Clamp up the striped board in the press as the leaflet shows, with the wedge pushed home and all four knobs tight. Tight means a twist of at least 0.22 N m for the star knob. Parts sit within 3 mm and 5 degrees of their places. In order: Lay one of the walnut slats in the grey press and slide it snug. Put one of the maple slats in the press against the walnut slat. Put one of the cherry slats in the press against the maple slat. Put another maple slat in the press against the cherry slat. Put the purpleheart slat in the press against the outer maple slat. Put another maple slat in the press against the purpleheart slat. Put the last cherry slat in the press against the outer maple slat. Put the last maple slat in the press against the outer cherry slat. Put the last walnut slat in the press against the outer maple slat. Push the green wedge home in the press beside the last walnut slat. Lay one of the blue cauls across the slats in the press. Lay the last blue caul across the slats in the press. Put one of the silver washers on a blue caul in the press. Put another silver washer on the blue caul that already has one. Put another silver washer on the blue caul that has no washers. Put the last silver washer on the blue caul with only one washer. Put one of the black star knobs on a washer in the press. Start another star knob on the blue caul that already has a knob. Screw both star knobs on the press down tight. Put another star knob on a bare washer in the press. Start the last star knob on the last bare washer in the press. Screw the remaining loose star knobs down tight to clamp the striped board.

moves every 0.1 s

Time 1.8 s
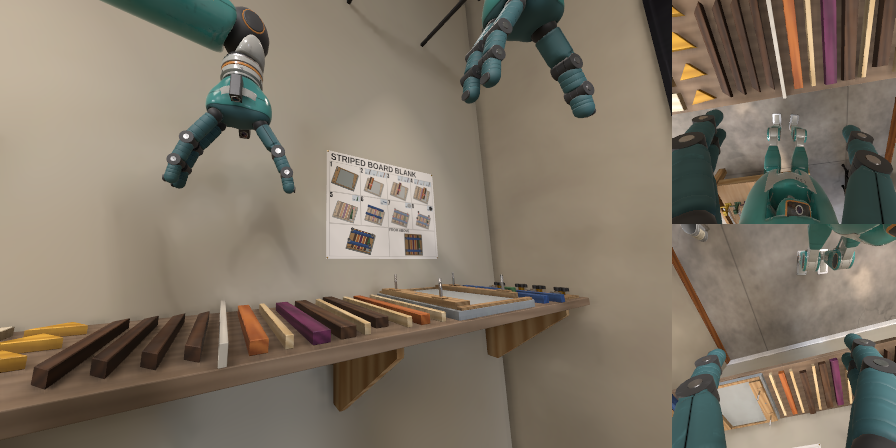C491 R555455307500600500403500476126t500425646i512574647m488574647e610420262 L464472327499600499597501525126t500575645i512426647m488426647e415427274 E486491

hold
R500497500 L500497500
R500491499e502495502 L500490499e498501504
R500483498501500500500e503487502 L501482498501500500500e497498505
R501477498e502479498 L500475499e499491504
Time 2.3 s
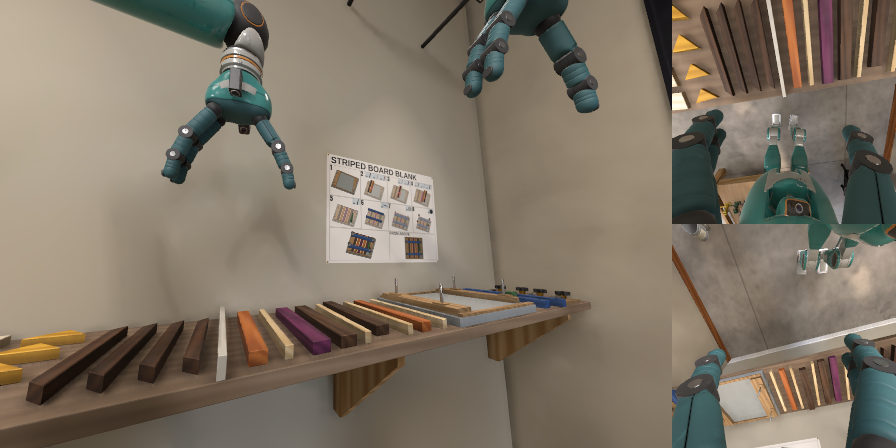C491 R556454306500600501403500476126t500425646i512574647m488574647e611422262 L465470326499600500597501524126t500575645i512426647m488426647e414431274 E486491

R501472498501500500500e499474496 L500471499e503486502
R500472498e498473494 L500472499501500500500e504483499
R500476499e498473493 L500476499e504482498
R500478499e498473492 L500478499e505482497
R500479499501500501500e498472491 L500478500e506481496
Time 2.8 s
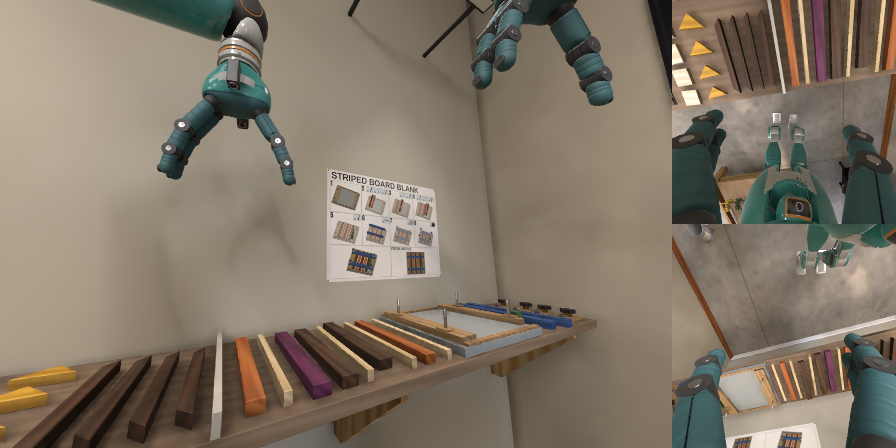C491 R556454303500600502403501476126t500425646i512574647m488574647e610422257 L465470324499600501597500525126t500575645i512426647m488426647e417436272 E486491

R500478499e497471490 L501478499e507481495
R500479500e495470489 L500479499501500501500e508481493
R499481501500500500500e493470490 L500482500500500501500e510482493
R499486502499500500500e492472491 L499488502499500500500e511486493
R499492504499500500500e491474492 L499495504499500499500e512491493
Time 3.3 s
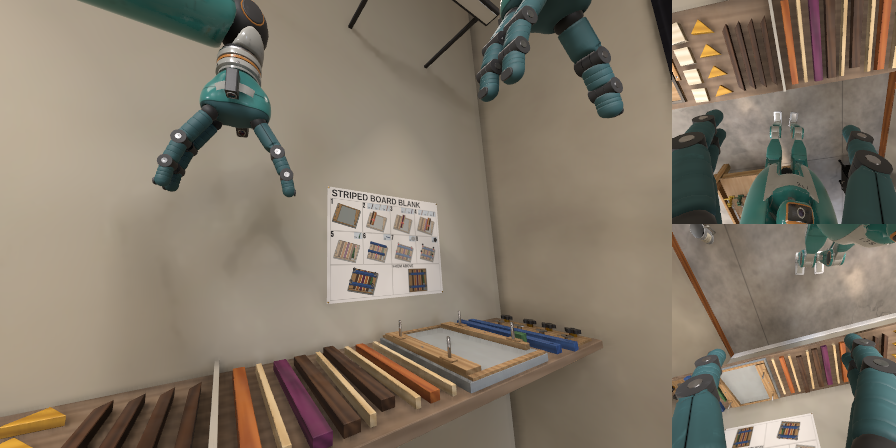C491 R557460302500600501403500476126t500425646i512574647m488574647e608422250 L466476323499600501597501524126t500575645i512426647m488426647e422442267 E486491

R499500505498500499500e494486499 L499504504498500499500e508500498
R499503504 L500505503e504504502
L499506502
hold
hold
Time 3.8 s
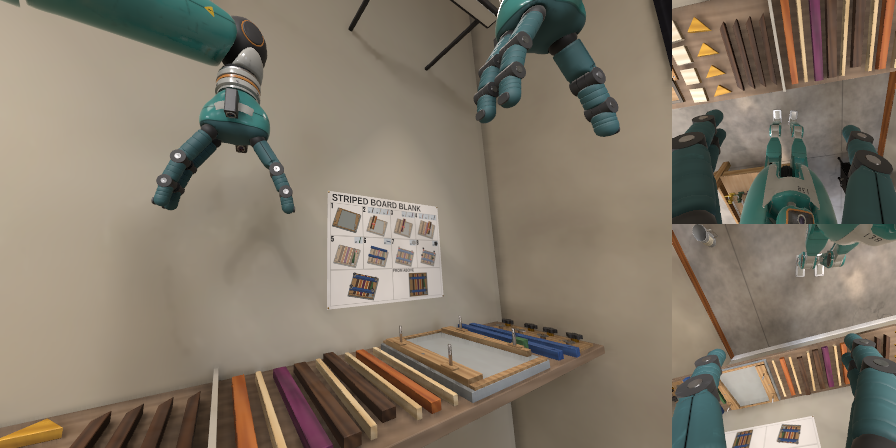C491 R556463303501600499403501476126t500425646i512574647m488574647e606421250 L465480324500600499597501524126t500575645i512426647m488426647e424445267 E486491

E500545
hold
hold
hold
hold
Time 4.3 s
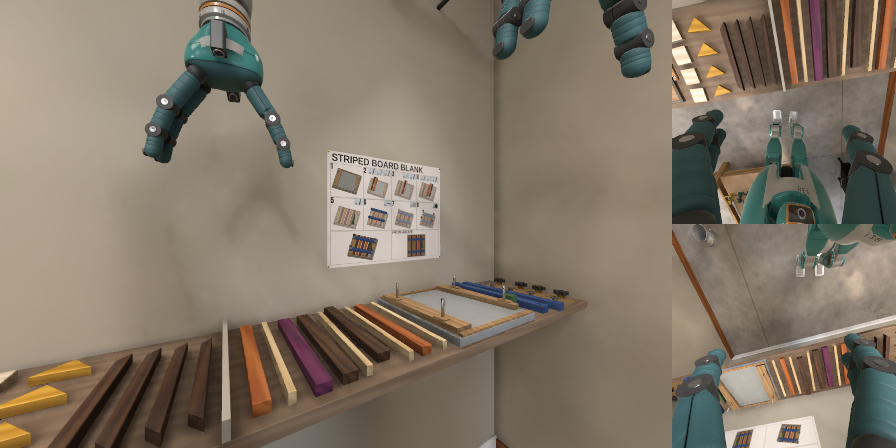C500 R556460302501600500403501476126t500425646i512574647m488574647e606418249 L465477322500600499597501525126t500575645i512426647m488426647e424442265 E486500

hold
hold
R500500501
R500501502501500501500
R500502505502501501500
R500503508504502501500
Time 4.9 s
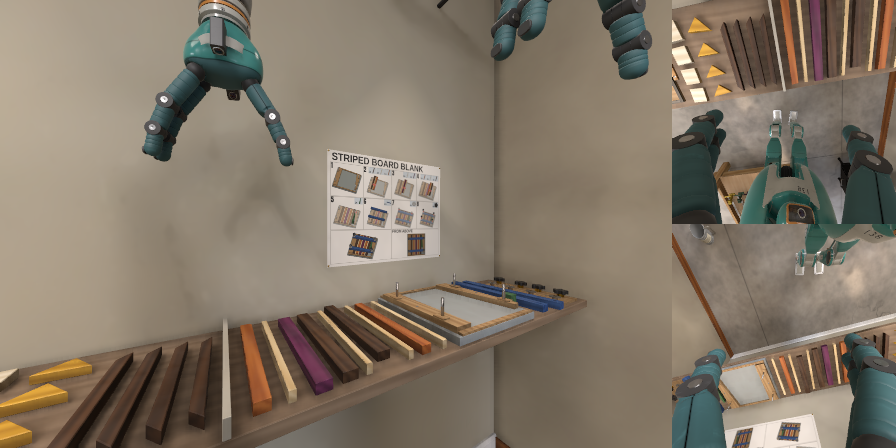C500 R556461303500600501403500477126t500425646i512574647m488574647e606418249 L465477322500600499597501525126t500575645i512426647m488426647e424442266 E486500

R499505511505502502500
R499506513506503503500
R499507517507503503500
R499508519508503503500
R499509522509503504500
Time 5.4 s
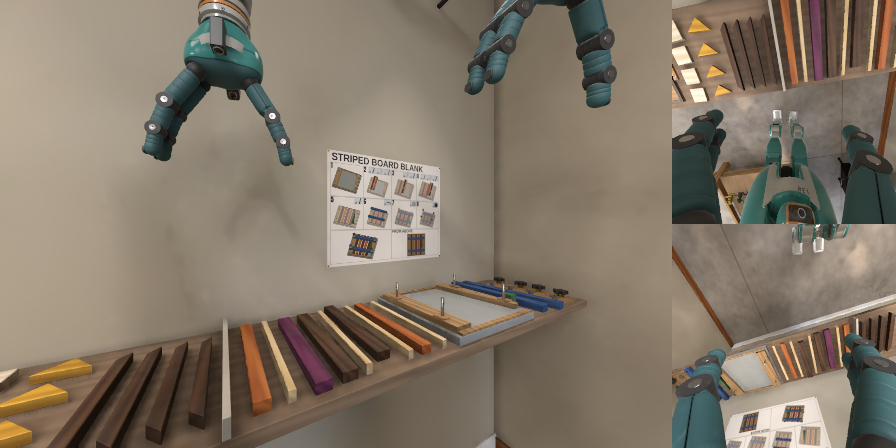C500 R556464310496599511402498481126t500425646i512574647m488574647e608419250 L465477322500600499597501525126t500575645i512426647m488426647e424442266 E486500

R498508524511504505500
R498508526512504505500
R497508527512503506500
R497508528513502506500
R497507529514502507500e507505500
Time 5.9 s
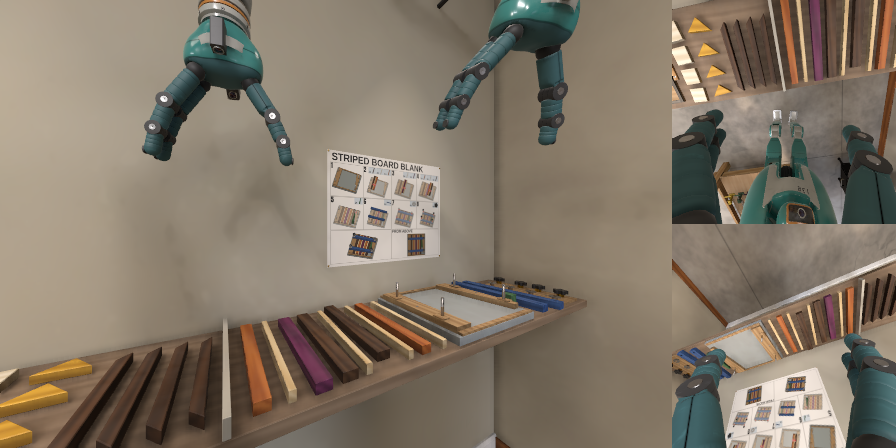C500 R554469326488593534401492486126t500425646i512574647m488574647e611423251 L465477322500600499597501525126t500575645i512426647m488426647e424442266 E486500

R495506530515501508500e507505499
R494504529516501509500
R493504528516500510500
R491501526517498510500
R490499523517496511500
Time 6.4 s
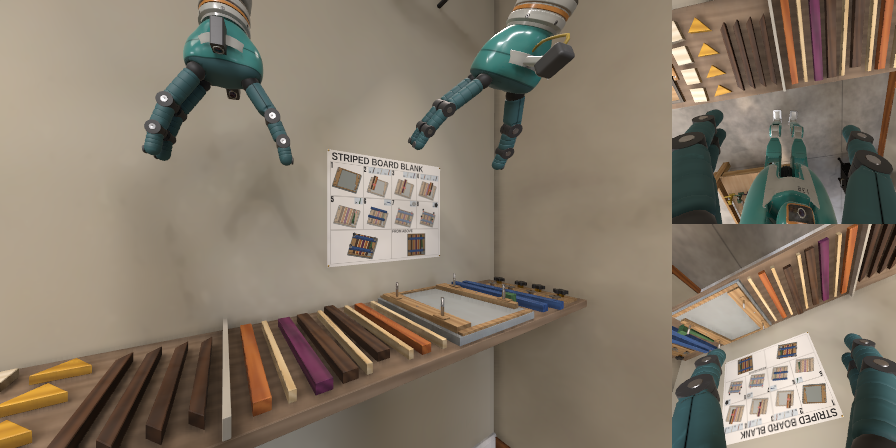C500 R550471342473577558404480482126t500425646i512574647m488574647e615426252 L465477322500600499597501525126t500575645i512426647m488426647e424441265 E486500

R488495520518494511500e511510499
R488491518519492511500e511509498
R487485514521490511500e512511498
R487480508523488510500e513512497
R487475502526485508500e513513497
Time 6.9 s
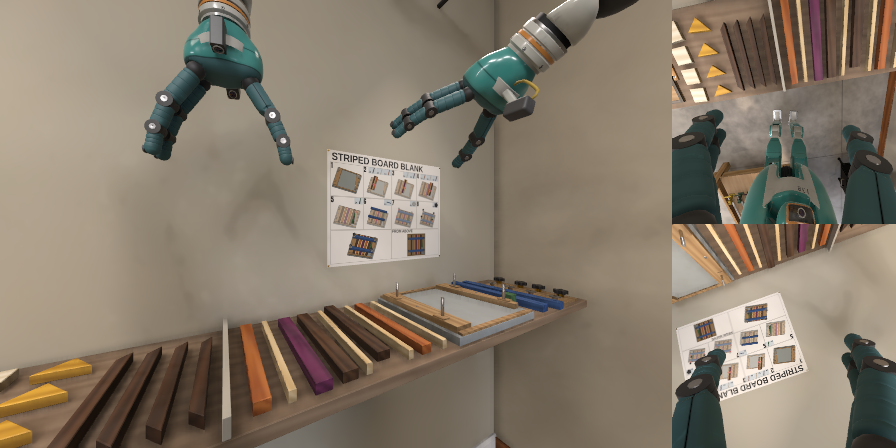C500 R543464351450544574413473458126t500425646i512574647m488574647e621432252 L465477322500600499597501525126t500575645i512426647m488426647e424442266 E486500

R488467496528483505500e514514496
R490465490530482501500e514514495
R492467485531482497500e514514495
R492471480530482493500e513515496
R494473477532482492500e512515496
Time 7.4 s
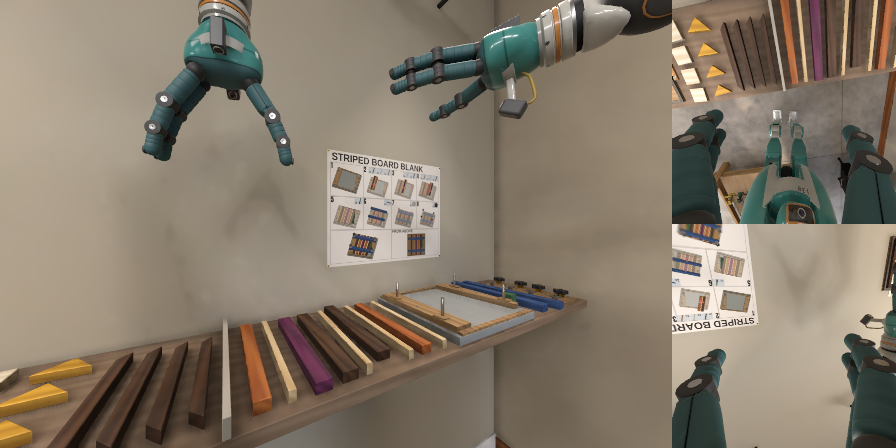C500 R537447345426506567433504425126t500425646i512574647m488574647e628439249 L465477322500600499597501525126t500575645i512426647m488426647e424442265 E486500

R494481472532481489500e511515497
R493490471530482488500e510515499
R493496471528483487500e509515500
R494506470527483485500e508515501
R495513470526483484500e506515502
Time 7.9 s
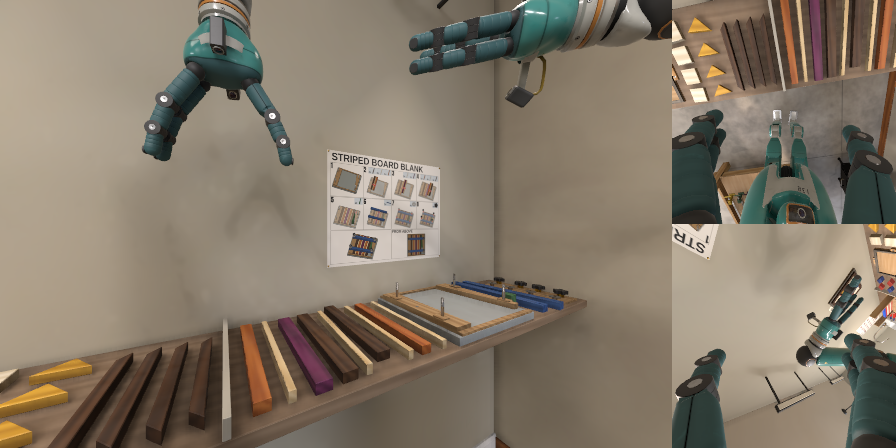C500 R533442329407497538468559426126t500425646i512574647m488574647e633447249 L465477322500600499597501525126t500575645i512426647m488426647e424442266 E486500

R496519471525483483500e505513503
R497527473524483481500e504513505
R500532477522483480500e503513507
R502535480520483480500e503512509
R505538484519484479500e501511510
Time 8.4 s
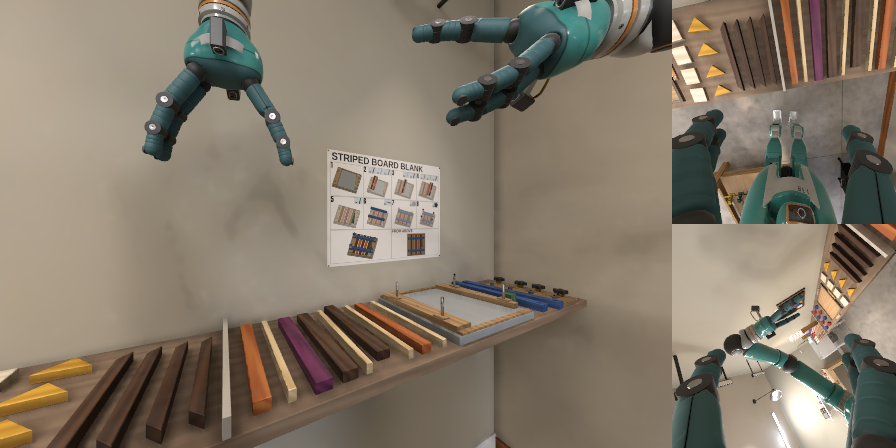C500 R532457315403520510514588455126t500425646i512574647m488574647e635454252 L465477322500600499597501525126t500575645i512426647m488426647e424442266 E486500

R507540486519485478500e501511509
R511542491517487478500e500512510
R513541496516487478500e499509510
R515538501515488478500
R517536504514490478500
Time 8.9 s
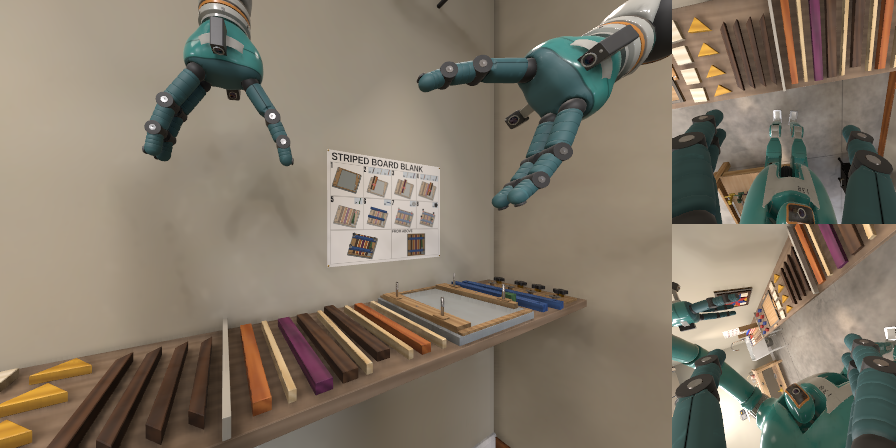C500 R538480311417556498556582493126t500425646i512574647m488574647e635459257 L465477322500600499597501525126t500575645i512426647m488426647e424442266 E486500

R519533507513491478500
R520530509512492478500e496505512
R520526511511493479500e495501511
R520522513511493480500
R520520514510494481500
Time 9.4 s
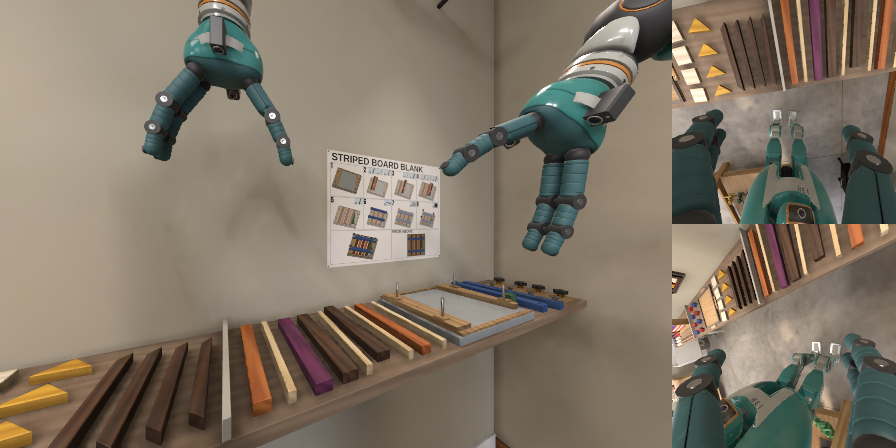C500 R549496316445584503582553519126t500425646i512574647m488574647e633462263 L465477322500600499597501525126t500575645i512426647m488426647e424442266 E486500

R520514514509496482500
R519511514508497483500e494500510
R518509514508497484500
R516506513507498486500
R515504512506499487500
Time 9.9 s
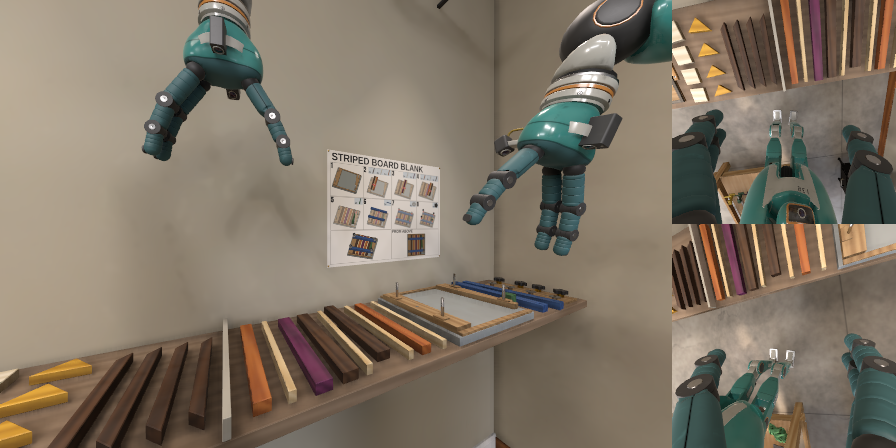C500 R560502324472595513592523531126t500425646i512574647m488574647e631463267 L465477322500600499597501525126t500575645i512426647m488426647e424442265 E486500

R513502511506499489500
R511501510505499490500
R509501508504499491500e497497504
R508500507504500493500
R506499505503500495500 L500500500
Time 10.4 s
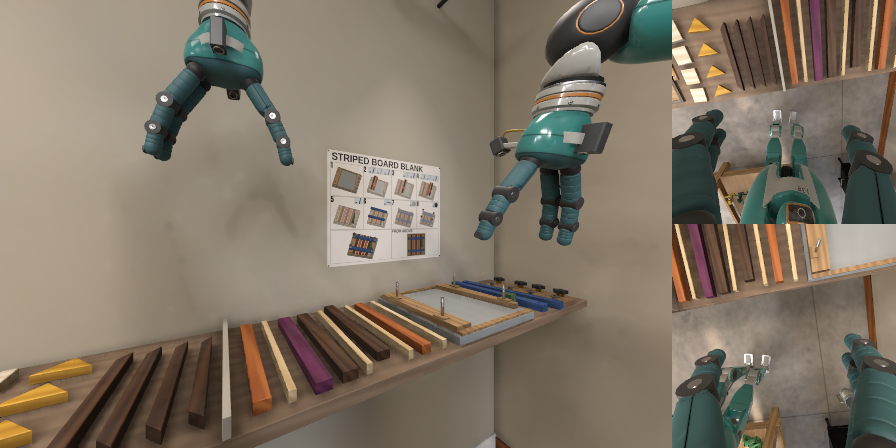C500 R566503329489597522594504534126t500425646i512574647m488574647e629462270 L465477322500600499597501525126t500575645i512426647m488426647e424442266 E486500

R504499503502500497500
R502500502501500498500
hold
hold
L499500499
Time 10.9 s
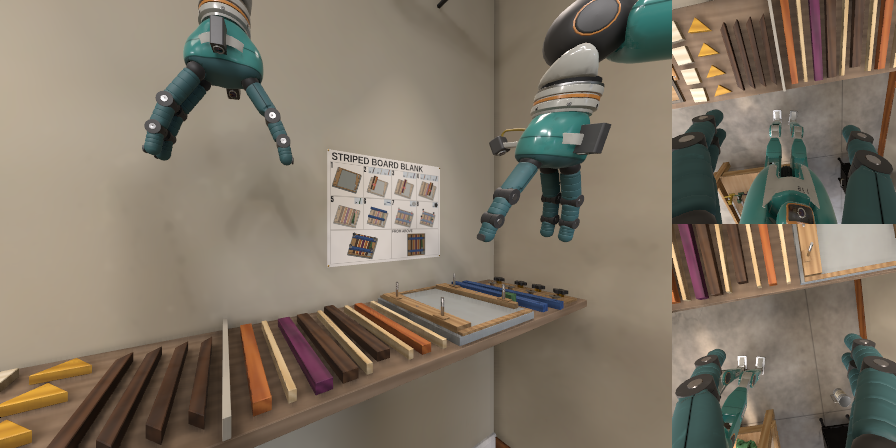C500 R568503330492597523594500534126t500425646i512574647m488574647e629462270 L465476322500600499597501525126t500575645i512426647m488426647e424441266 E486500

L496502492e491496495
L492505483500499500500e480492488
L485508470500498500500e466494481
L480512460500497500500
L477512455500497499500
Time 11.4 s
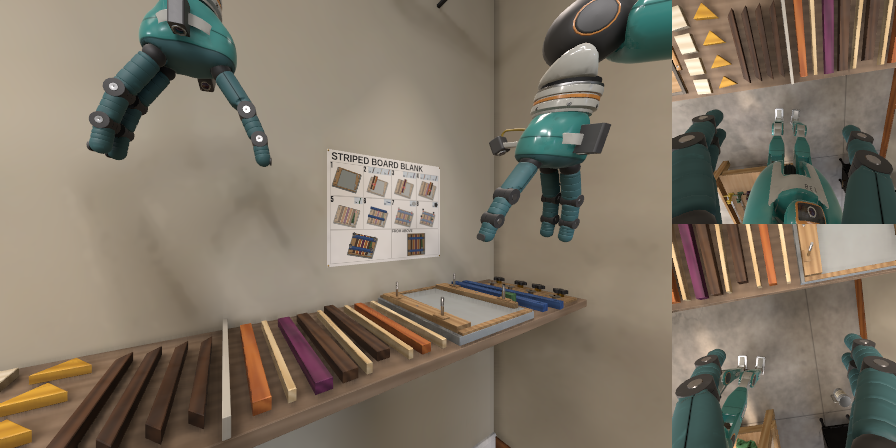C500 R568503330492597523594500534126t500425646i512574647m488574647e629462270 L460480311499600500596501527126t500575645i512426647m488426647e410439258 E486500

L476513453500497499500
L476513453
L476513452499498500500
L477513453499497500500
L478512457499497500500
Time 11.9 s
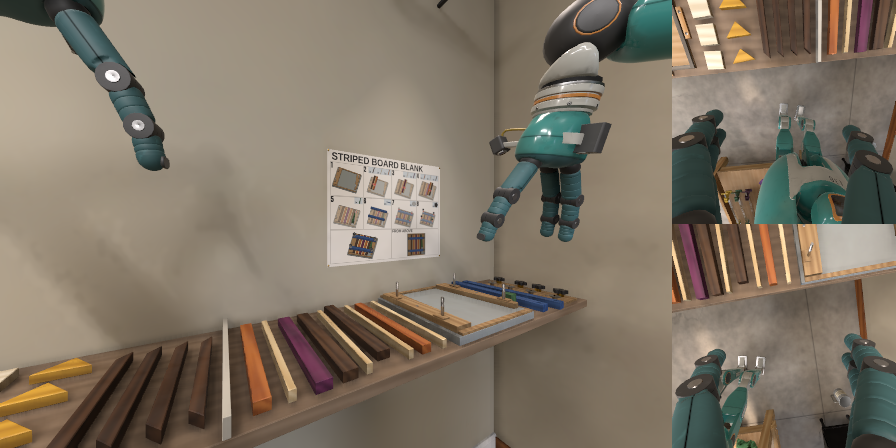C500 R568502330492597523594500534126t500425646i512574647m488574647e629462270 L447487285500600500595500532126t500575645i512426647m488426647e389442240 E486500

L483509467500498500500
L489506478e487501478
L495503489499499500500e495499489
Le499499497
hold
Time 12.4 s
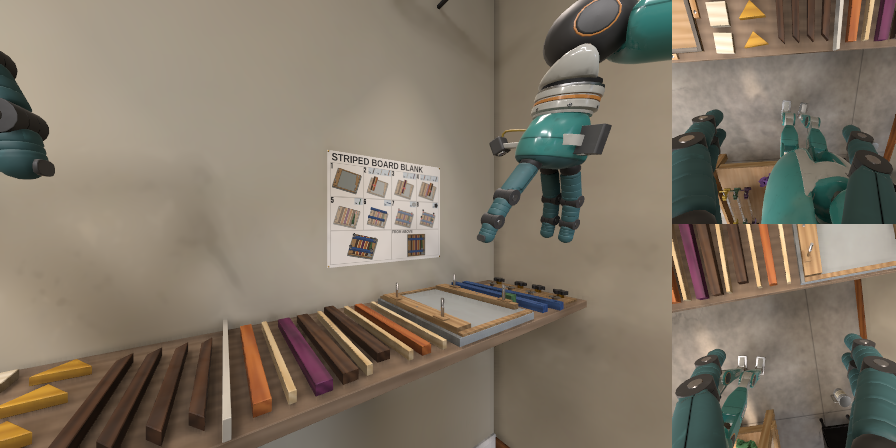C500 R568503330492597523594500534126t500425646i512574647m488574647e629463270 L442490274500600501594500534126t500575645i512426647m488426647e383443230 E486500

hold
hold
L500500500
hold
B501498500
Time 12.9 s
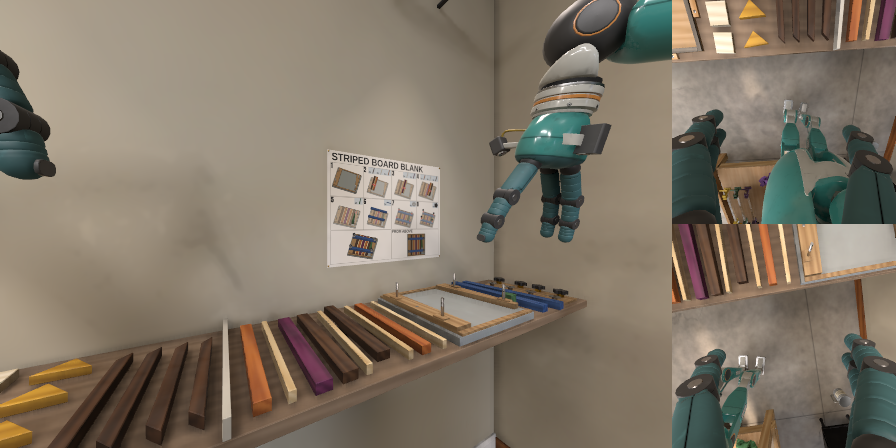C500 R568503330492597523594500534126t500425646i512574647m488574647e629463270 L442490274500600500594500534126t500575645i512426647m488426647e383443230 E486500

B503495501
B505492501
B507489501
B508487501
B509485502
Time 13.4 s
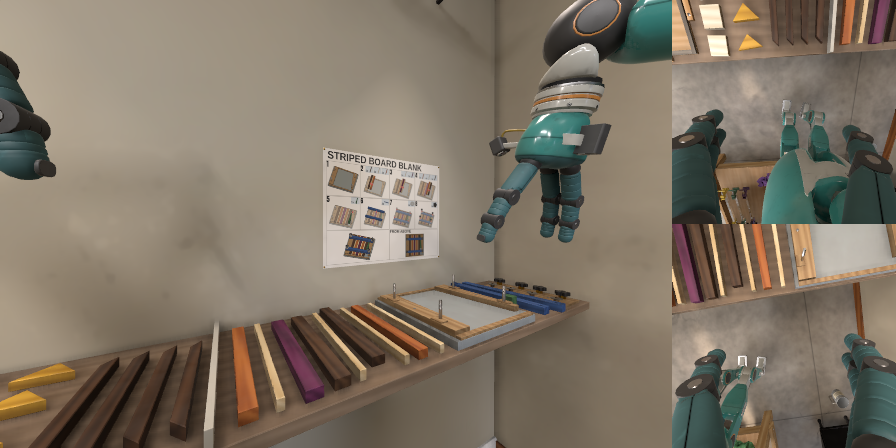C500 R568503330492597523594500534126t500425646i512574647m488574647e628463270 L442490274500600500594500534126t500575645i512426647m488426647e382443229 E486500

B511483502
B512480503
B513478503
B515476503
B516473503
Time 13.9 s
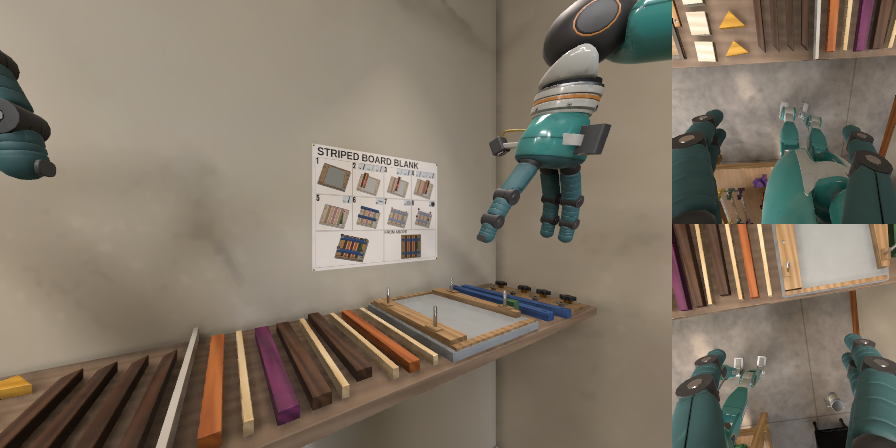C500 R568503330492597523594500534126t500425646i512574647m488574647e629463271 L442490274500600500594500534126t500575645i512426647m488426647e383443230 E486500

B517471503
B519470503
B520469504
B520467504
B521465504
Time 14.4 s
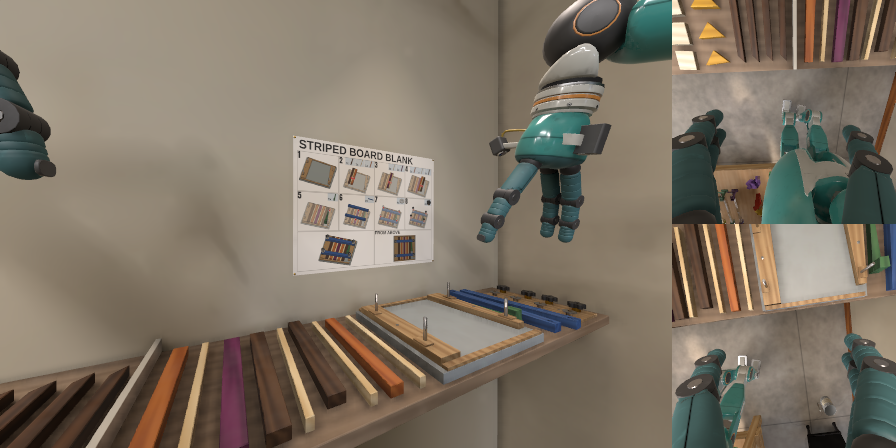C500 R568503330492597523594500534126t500425646i512574647m488574647e628463269 L442490274500600500594500534126t500575645i512426647m488426647e381443228 E486500

B522464504
B523463505
B523462505
B524461505
B524460505
